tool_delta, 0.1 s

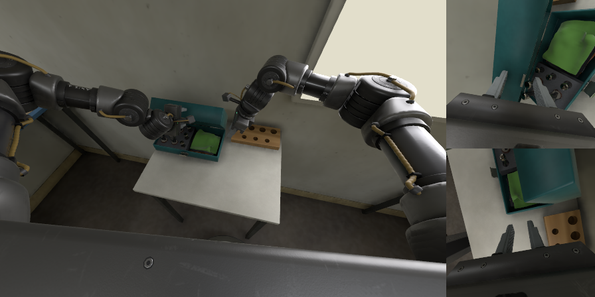R 32 511 445, -37 92 9, 21 0 98, 28. L -171 491 507, 17 60 78, -13 80 -59, 54. Base. Head 5 55. Camera 692, 0 82 57, 100 0 0

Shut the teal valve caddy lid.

R500500500500500500500 L498489503499500500514 B500500500 E500500
